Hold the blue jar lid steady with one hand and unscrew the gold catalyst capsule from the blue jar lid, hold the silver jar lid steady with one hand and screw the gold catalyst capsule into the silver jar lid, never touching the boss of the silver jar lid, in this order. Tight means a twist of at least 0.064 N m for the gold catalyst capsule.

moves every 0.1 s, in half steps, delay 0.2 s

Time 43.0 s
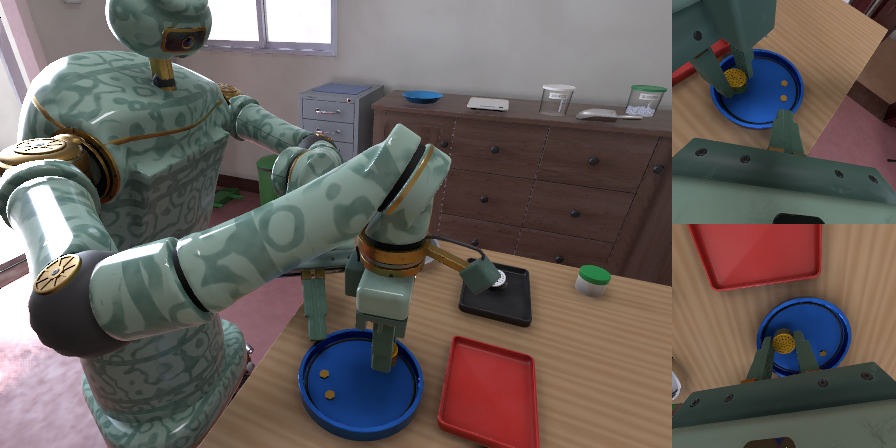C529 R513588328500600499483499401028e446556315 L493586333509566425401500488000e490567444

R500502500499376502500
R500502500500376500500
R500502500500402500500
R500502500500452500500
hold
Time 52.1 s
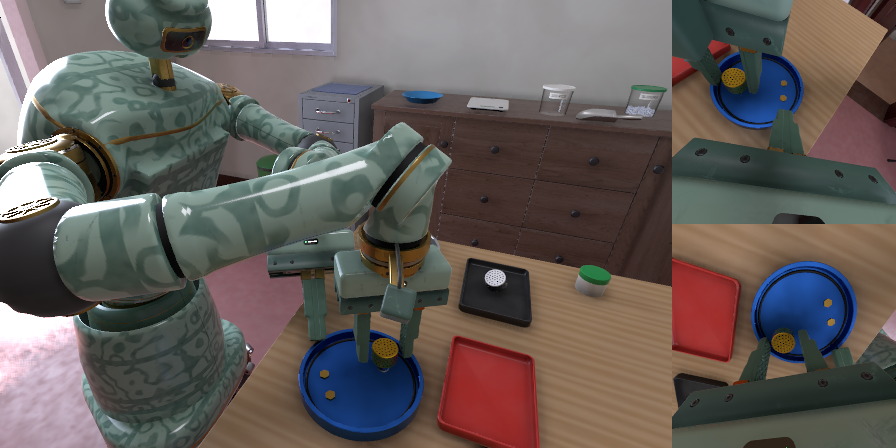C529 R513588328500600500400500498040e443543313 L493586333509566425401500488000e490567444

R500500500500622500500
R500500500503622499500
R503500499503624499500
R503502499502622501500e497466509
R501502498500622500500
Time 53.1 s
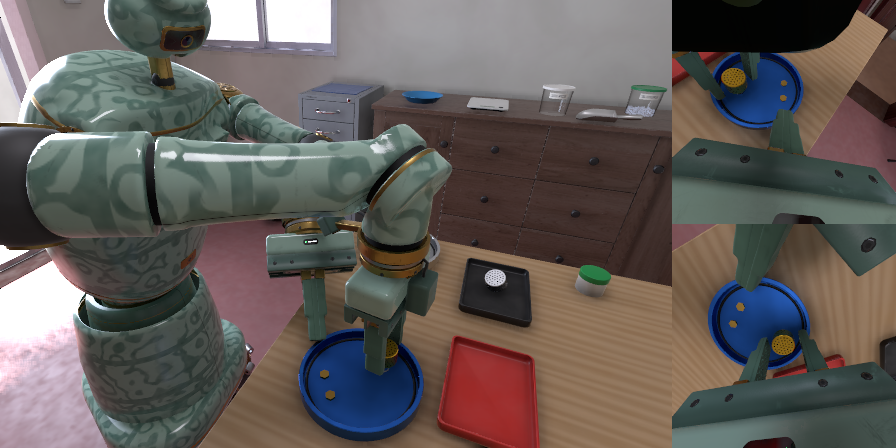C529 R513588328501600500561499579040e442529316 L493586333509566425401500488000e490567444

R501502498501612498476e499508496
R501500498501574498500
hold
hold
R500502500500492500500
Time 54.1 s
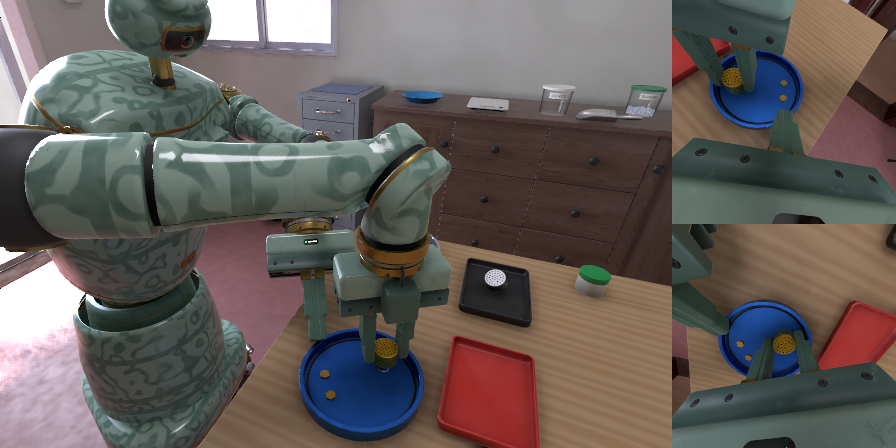C529 R513588328501600500596499526028e441530315 L493586333509566425401500488000e490567444

R500502500499376502500
R500502500497376501500
R500502500497376501500
R500502500497378501500
R500502500497376501500
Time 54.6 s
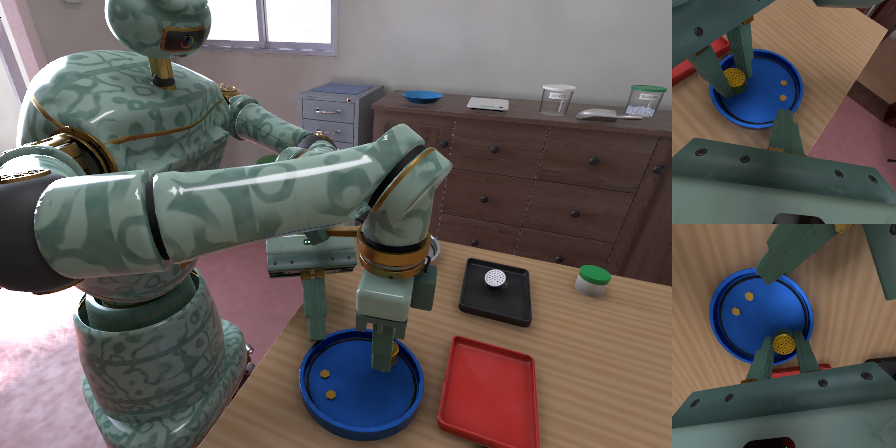C529 R513588328501600501528498596028e442538313 L493586333509566425401500488000e490567445

R500502500497378501500
R500504500497378501500
R500504500497378501500
R500504500497376501500
R500504500497378501500
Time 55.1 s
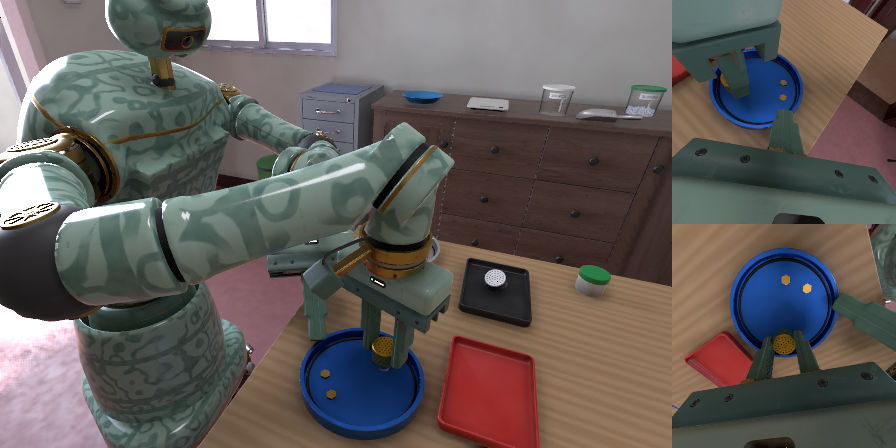C529 R513587328499600501419499558028e444545313 L493586333509566425401500488000e490567445

R500502500498378499500
R499502502500378500500
R499502502500378500500
R499504502499376502500
R498502499500376500500e502518501
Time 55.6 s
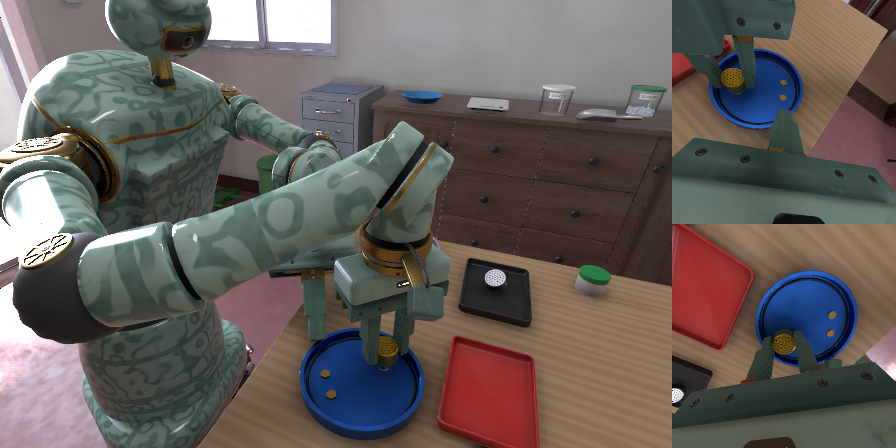C529 R513587328500600499412499453028e446552314 L493586333509566425401500488000e490567445

R498502499500376500500e499508497
R498502499499374502500e498504499
R499502502499376502500e498502499
R499502502500378500500e500506500
R498502499499376502500
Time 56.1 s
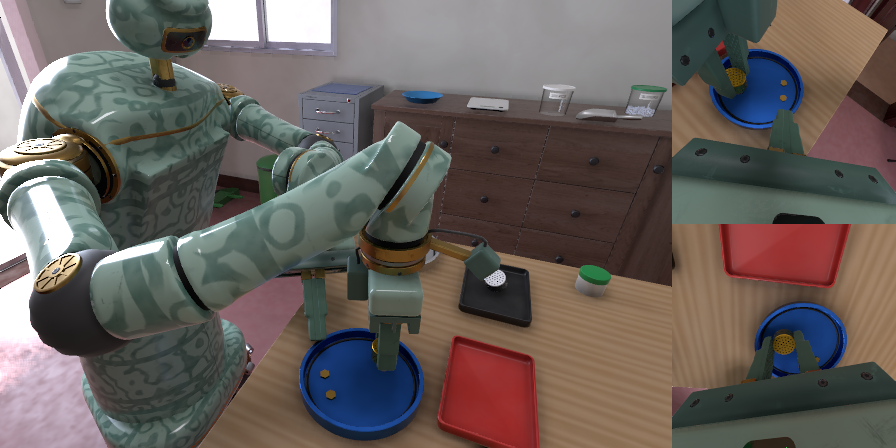C529 R513587328500600499506499400028e447556315 L493586333509566425401500488000e490567444

R498502499499386502500
R498502499500426500500
R500502500500472500500
hold
hold
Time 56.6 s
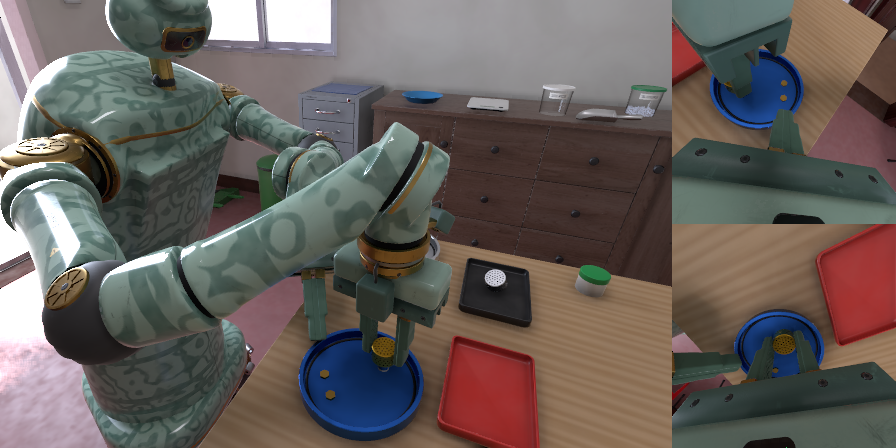C529 R513587328501600500584499446028e447560316 L493586333509566425401500488000e490567444

R500502500500500500512
hold
hold
hold
R500500500500510500500
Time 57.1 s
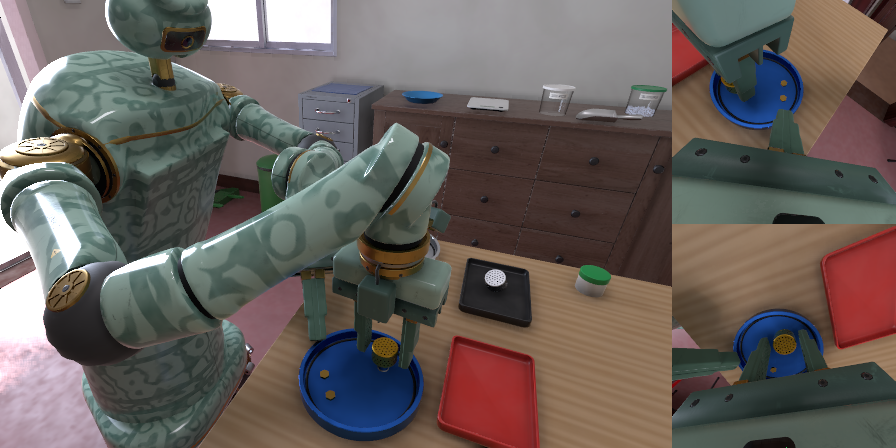C529 R513588328501600500587499451040e447560316 L493586333509566425401500488000e490567444

R500500500500550500500
R501500498500596500500
R501502498500620500500
R501502498501624498500
R501500498503624499500
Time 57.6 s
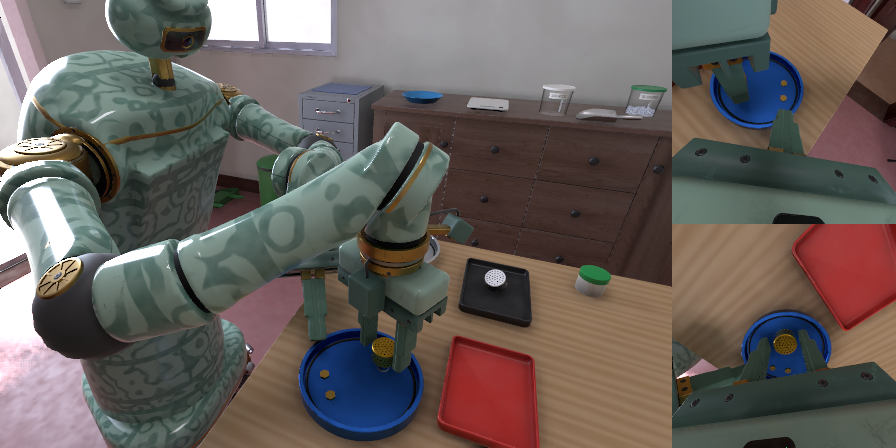C529 R513588328500600499556499417040e447557315 L493586333509566425401500488000e490567444

R501500498503622499500
R501500498500620500500
R500500500500622500500
R500500500501622498500
R500500500501624498500
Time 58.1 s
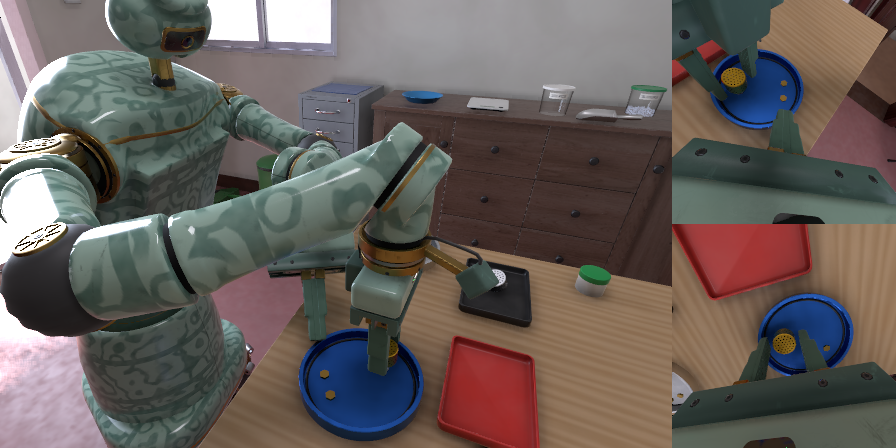C529 R513588328500600499450499414040e445549313 L493586333509566425401500488000e490567444

R501500498503622499500
R501500498503622499500
R501502498502622501500
R500502500502622501500
R502500501500622500500
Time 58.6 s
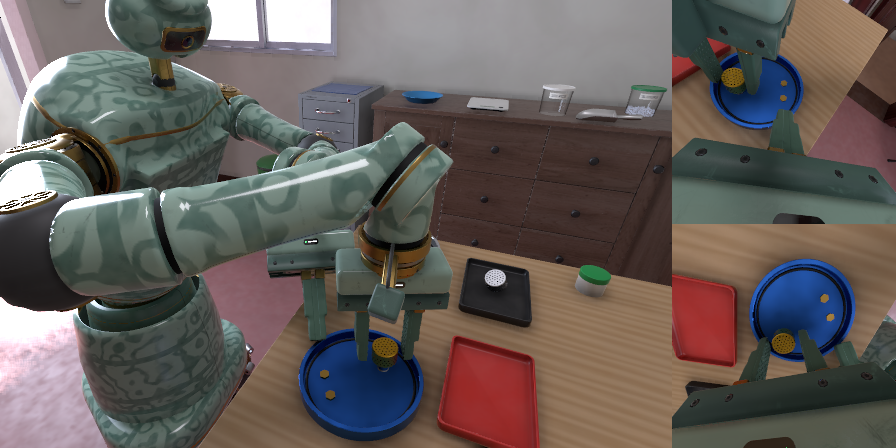C529 R513587328500600500400500497040e443542313 L493586333509566425401500488000e490567444

R500500500500620500500
R500500500501622498500
R501500498501624498500e496470505
R501500498503624499500
R503500499503624499500
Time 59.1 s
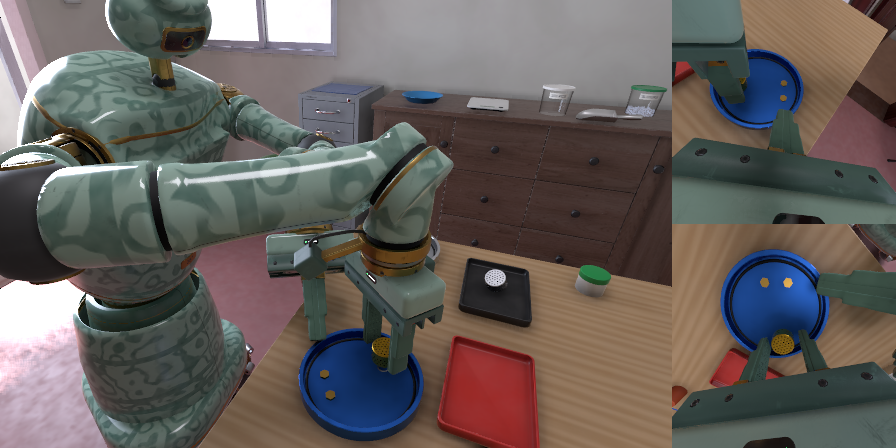C529 R513588328500600500464500593040e442536314 L493586333509566425401500488000e490567444

R501500498502624501500
R501500498502622501500
R500502500501622498500
R500502500501622498500e497492501 Le495504496
R500500500503622499500e497504497
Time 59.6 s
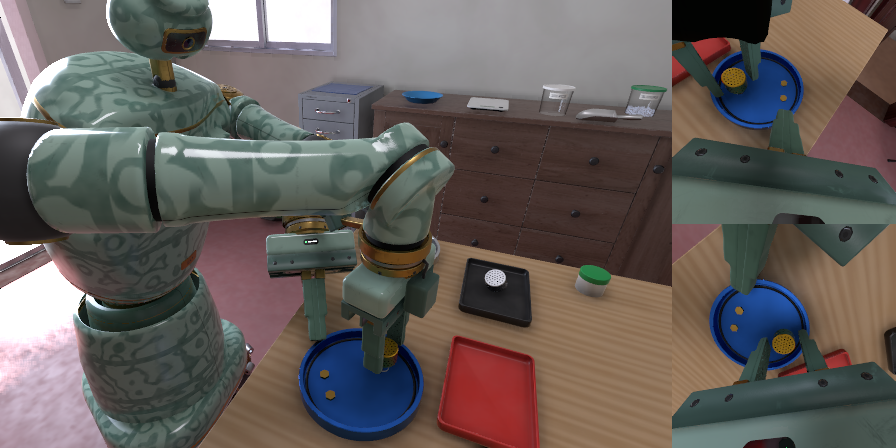C529 R513587328500600501569499572040e442529316 L493586333509566425401500488000e490568444

R501502498502614501476
R501500498500574500500
R501500498500530500500
hold
R501500498500490500500
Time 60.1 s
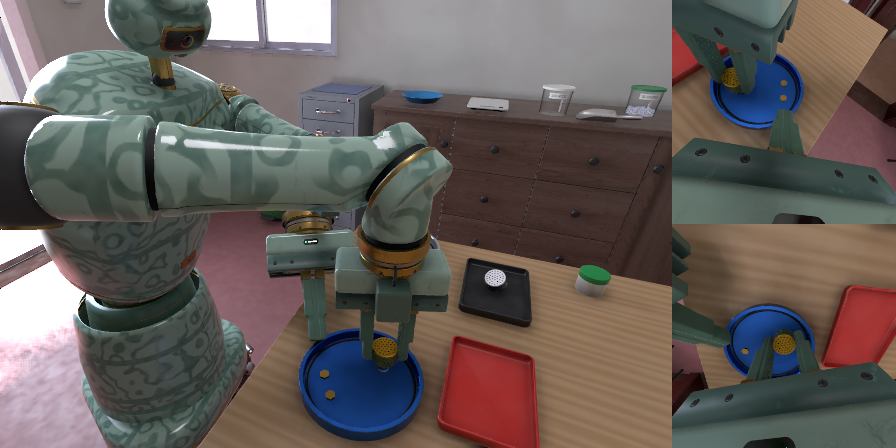C529 R513588328500600500600500494028e442526317 L493586333509566425401500488000e490568444

R500500500500448500500
R500500500500404500500
R500500500499382502500
R502500501499378502500
R502500501500376500500
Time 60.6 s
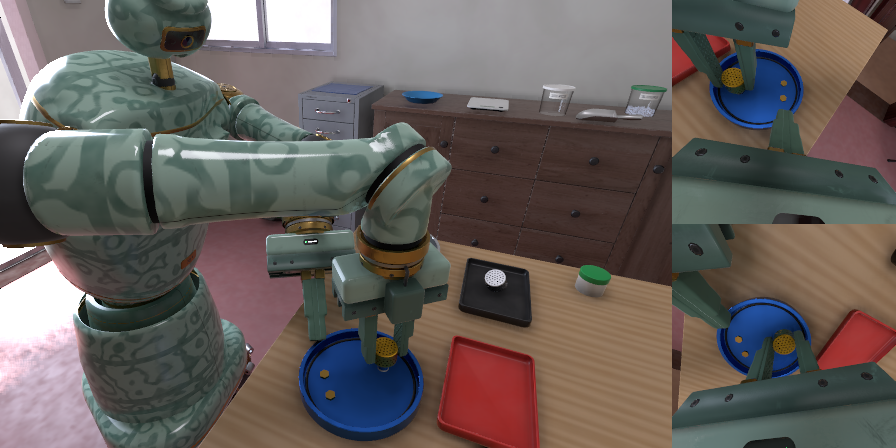C529 R513587328501600501593499537028e441529316 L493586333509566425401500488000e490568444

R501500498498376499500
R501500498497380501500
R501502498499378502500
R500502500499378502500
R500500500498376499500
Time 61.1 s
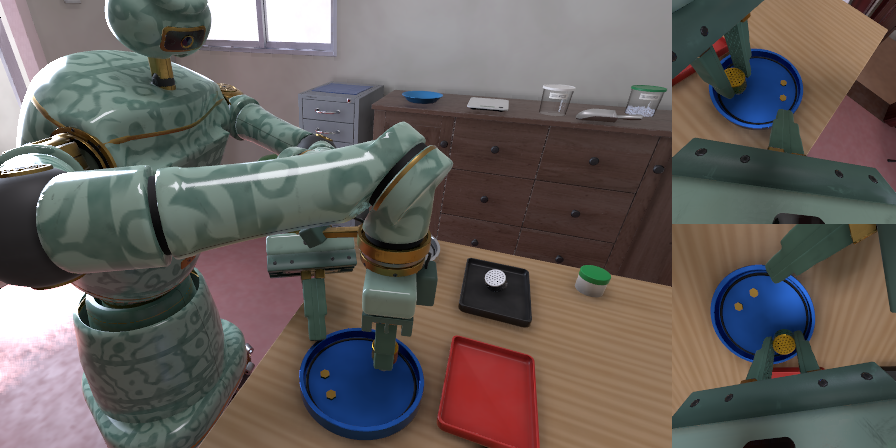C529 R513587328500600501517499599028e442537314 L493586333509566425401500488000e490568444

R500500500498376499500
R500502500499378502500
R500502500499378502500
R500502500500376500500
R500502500498378499500
